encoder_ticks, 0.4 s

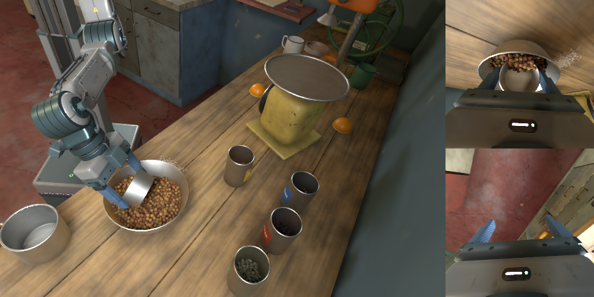R joints 48 0 68 0 -116 0, 725 -239 224, 0 0 -100, 0 100 0, 110. L joints 31 14 67 -16 -89 71, 673 479 76, 10 48 -87, -98 21 0, 82. Torso joints 917. Camera 999 625 576, -68 9 -73, 0 99 12
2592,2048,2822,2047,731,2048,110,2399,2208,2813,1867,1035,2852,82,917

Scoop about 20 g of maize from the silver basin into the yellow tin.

2592,2047,2822,2047,731,2048,110,2460,2287,2782,2095,949,2808,76,917
